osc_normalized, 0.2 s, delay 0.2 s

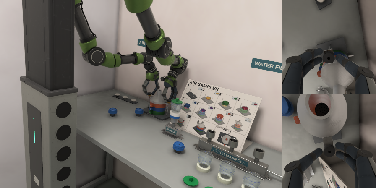R 616 -71 127, 6 0 -100, 100 -8 6, 30, tips 0 -24 145, 12 23 146, -12 23 146. L 620 89 126, -6 3 -100, 91 -41 -6, 30, tips 0 24 145, 12 -23 147, -12 -23 146. Base. Camera -529 -871 582, 71 64 -30, 69 -72 9

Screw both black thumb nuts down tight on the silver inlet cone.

[0.000, 0.000, 0.000, -0.001, -0.006, -0.006, 0.74, 0.000, 0.019, 0.000, 0.000, -0.018, 0.000, 0.000, -0.022, 0.000, 0.000, 0.000, 0.000, 0.000, 0.000, 0.000, 0.74, 0.000, -0.018, 0.000, 0.000, 0.022, 0.000, 0.000, 0.018, 0.000, 0.000, 0.000, 0.000]
